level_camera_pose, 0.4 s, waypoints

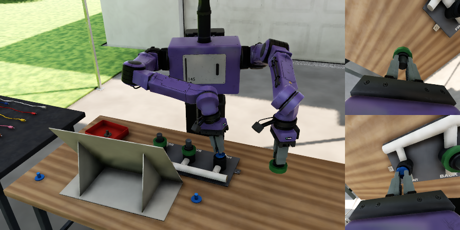R 137 707 978, 20 97 -14, -80 24 55, 12. L 312 639 819, 0 100 0, -2 0 100, 23. Base. Camera 799, -3 49 87, 100 6 0
R534677495520597486420524555012 L578660455500600500498500600023 B500500500

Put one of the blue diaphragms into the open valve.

R534678495520597486420524555000 L578660455500600500498500600011
